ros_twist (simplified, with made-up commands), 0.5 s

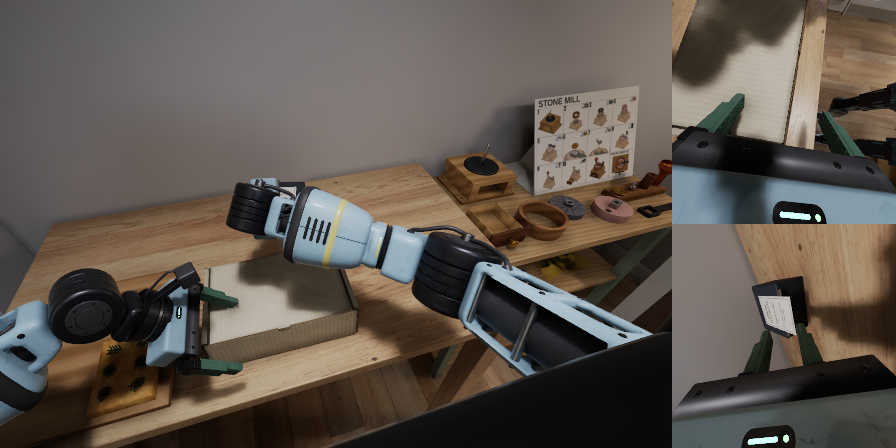R 651 -47 134, 75 -19 -64, -63 13 -77, 34. L 398 68 97, 5 -64 -76, -100 3 -9, 104. Base. Camera 97 -24 584, 70 -21 -68, -28 -96 0

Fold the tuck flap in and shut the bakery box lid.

right_twist: {linear: {x: 0.023, y: 0.011, z: -0.053}, angular: {x: -0.01, y: -0.23, z: -0.03}}
right_gripper: {position: 0.034}
left_twist: {linear: {x: 0.000, y: 0.000, z: 0.000}, angular: {x: 0.00, y: 0.00, z: 0.00}}
left_gripper: {position: 0.104}
cmd_vel: {linear: {x: 0.000, y: 0.000}, angular: {z: 0.000}}
